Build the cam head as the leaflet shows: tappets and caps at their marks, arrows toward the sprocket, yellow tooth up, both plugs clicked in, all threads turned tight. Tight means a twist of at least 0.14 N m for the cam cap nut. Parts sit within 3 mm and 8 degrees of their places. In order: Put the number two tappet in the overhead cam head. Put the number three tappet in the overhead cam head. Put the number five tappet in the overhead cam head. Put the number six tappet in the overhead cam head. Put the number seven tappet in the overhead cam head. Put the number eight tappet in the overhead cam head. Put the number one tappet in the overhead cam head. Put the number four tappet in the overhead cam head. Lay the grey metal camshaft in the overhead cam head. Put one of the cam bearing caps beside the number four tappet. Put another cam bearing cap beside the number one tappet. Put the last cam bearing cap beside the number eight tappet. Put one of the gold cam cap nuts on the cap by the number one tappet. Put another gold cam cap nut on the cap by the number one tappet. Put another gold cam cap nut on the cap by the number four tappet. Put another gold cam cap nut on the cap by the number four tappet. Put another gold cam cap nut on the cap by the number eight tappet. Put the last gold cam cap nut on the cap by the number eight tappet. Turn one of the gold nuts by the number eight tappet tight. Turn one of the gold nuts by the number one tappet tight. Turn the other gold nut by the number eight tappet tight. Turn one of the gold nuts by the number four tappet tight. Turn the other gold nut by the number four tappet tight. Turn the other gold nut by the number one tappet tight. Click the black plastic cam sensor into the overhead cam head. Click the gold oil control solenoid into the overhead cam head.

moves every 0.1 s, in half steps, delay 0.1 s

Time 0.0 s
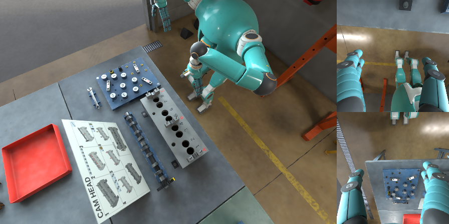C565 R486636450500600499554499416126t500425646i512574647m488574647e480598522 L529675373499600500446500584126t500575645i512426647m488426647e594629339

hold
R502492501e491508495 L500492500
R504476501499500502500e479516488 L500476500499500502500e496504499
R504458501e477512481 L502458501e493504499
R503446503499500502500e481504476 L502446501499500502500e493494502
R503448503e490492481 L502448501499500502500e496480507
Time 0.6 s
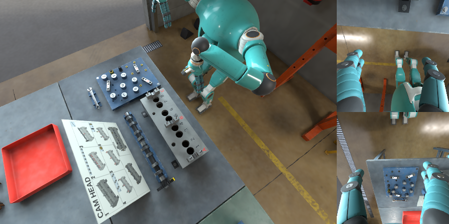C565 R487629450499600498554499416126t500425646i512574647m488574647e477600519 L529667374498600499446500584126t500575645i512426647m488426647e593629338

R502456501499500502500e499480489 L502456501e502470510
R500460500e505476491 L500460500500500500500e505468512
R500460500e507478488 L500460500e506470515
R497470497501500498500e514476493 L500470500501500498500e506474518
R494490495503500497500e517476501 L498490499503500497500e506484518
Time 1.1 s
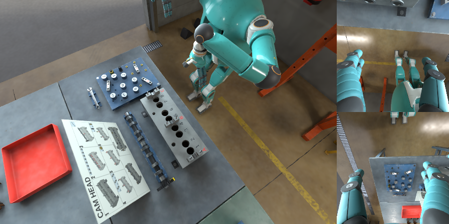C565 R487615450498600497554499416126t500425646i512574647m488574647e477595516 L529654374497600499447500584126t500575645i512426647m488426647e593621342

R492508494503500497500 L497510497503500497500e500504510
hold
hold
R502492501
hold
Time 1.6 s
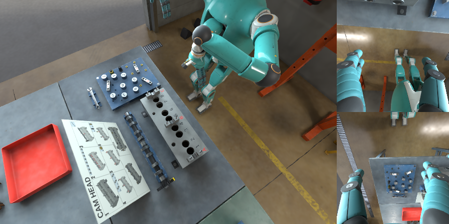C565 R486617449500600499554499416126t500425646i512574647m488574647e479593516 L529655373500600500446500584126t500575645i512426647m488426647e593621344

R501498506t500506500i500494500m500494500 L504496498500496500500t500494500i500506500m500506500
R495502519500502500500t500512500i500488500m500488500e502492523 L512496489500486500500t500488500i500512500m500512500e518484497
R489506535t500511500i500489500m500489500e506484546 L522494479500476500500t500489500i500511500m500511500e536472494
R485510560500504500500t500509499i500490499m500490499e512480574 L534492474500464500500t500491500i500511500m500511500
R478516580500508500500t500507500i500490500m500490500e521476595 L540492470498458499500t500493500i500511500m500511500
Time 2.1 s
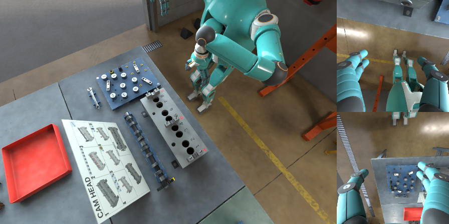C565 R484618455500600499553499415108t500437646i512562647m488562647e479591521 L533654370499600500435499576108t500563646i512438647m488438647e598617343

R472520591500508500500t500506500i500496500m500496500e526484604 L538492469500460500500t500494500i500511500m500511500
R471520595501508498500t500506500i500496500m500496500e524502600 L537490468500460500500t500494500i500511500m500511500
R473522597501508498500t500500501i500495500m500495500 L535492469500460500500t500494500i500511500m500511500
R471522595500508500500t500495500i500500499m500500499 L537494471498462499500t500493500i500511500m500511500
R470522597500508500500t500500499i500499500m500499500 L537494471498464499500t500492500i500511500m500511500
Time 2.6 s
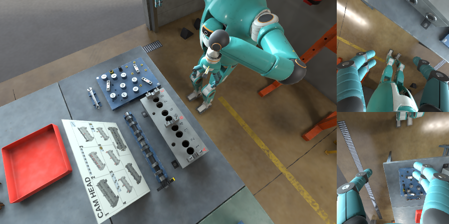C565 R477624480500600499546499411092t500443646i512552647m488552647e485590548 L543652362499600500411499546081t500553646i512455647m488455647e611614342

R471520598502510501500t500515500i500490501m500490501 L534492471500464500500t500491500i500512500m500512500
R473520597503510500500t500504499i500500501m500500501 L533494473500464500500t500491500i500505500m500505500
R471522595501508498500i500502500m500502500 L534494471500464500500t500491500i500505500m500505500
R470522594500508500500 L534492471500464500500t500491500i500503500m500503500
R471520595502508501500t500498500 L534492471498464499500t500499499i500503499m500503499
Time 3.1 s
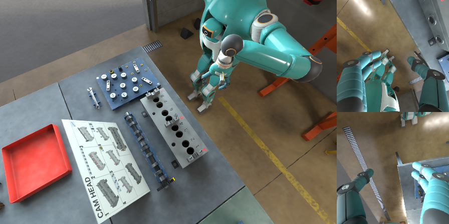C565 R468630507500600499538499408088t500447645i512552647m488552647e495597570 L553651354499600500401499513056t500540646i512467647m488467647e623611342

R471520595502508501500 L533494473498464499500t500490498i500510498m500510498
R472522591502508501500 L533494473500466500500t500495500i500501500m500501500
R475518581502508501500 L533494473500466500500
R481514564500506500500 L529494474500468500500
R487510541 L521496481501476498500
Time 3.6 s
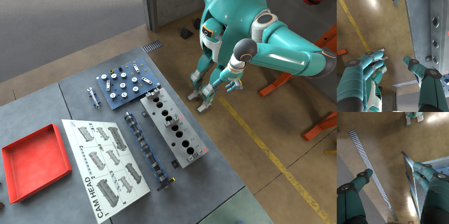C565 R461635531500600500531500405090t500446645i512553647m488553647e508601583 L562649347499600499402499479045t500533646i512470647m488470647e634608345

R494504521 L515498489501486498500
R496500507 L507498495498494499500
R499500502502502501500 L501498498
hold
hold
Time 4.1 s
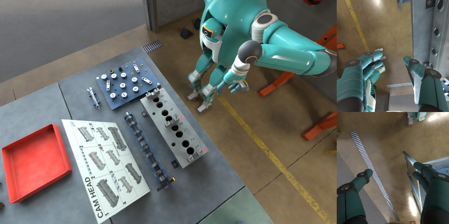C565 R459636536500600500530500405090t500446645i512553647m488553647e511601585 L564649344500600499405500470046t500533646i512469647m488469647e637607346

hold
B503503502
B508507504
B514512506
B519517508
B523521511
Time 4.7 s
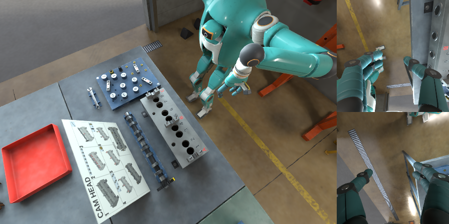C565 R457636529499600500531500405090t500446645i512553647m488553647e508601580 L565648339500600499405500469046t500533646i512469647m488469647e637607342

B526524513
B530527514
B533530515
R500500497 B536533517
B538536518
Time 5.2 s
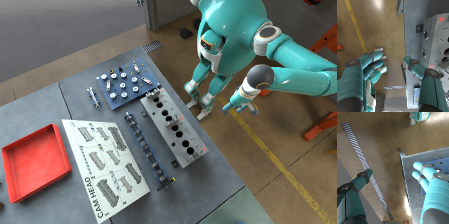C565 R449636500499600500536500407090t500446645i512553647m488553647e498601556 L567648316500600499407500464046t500533646i512469647m488469647e638607325

B539537519
B540537520
B541537520
B541537519
B540537519
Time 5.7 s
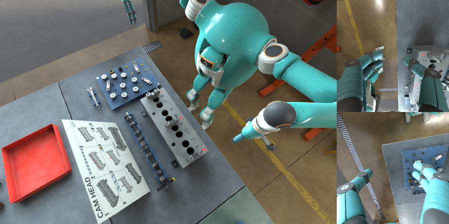C565 R441636460499600500543500410090t500446645i512553647m488553647e485601520 L571649285500600499410500457046t500533646i512469647m488469647e642607299

B538536518
B536533517
B533530516
B530527514
B526524512
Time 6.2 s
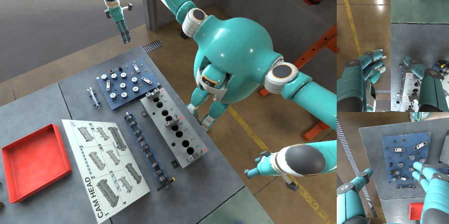C565 R436636426499600500549500413090t500446645i512553647m488553647e476601485 L577649260500600499413500451046t500533646i512469647m488469647e648607276

B522521511
B518517509
B514512506
B509507504
hold
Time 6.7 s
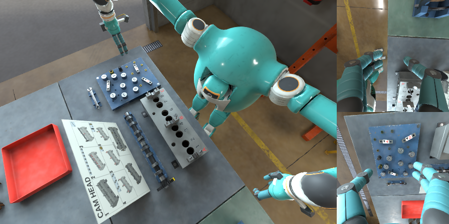C565 R434636404499600500552500415090t500446645i512553647m488553647e472601466 L582649243500600500415500448046t500533646i512469647m488469647e651607263

hold
hold
hold
hold
E499500
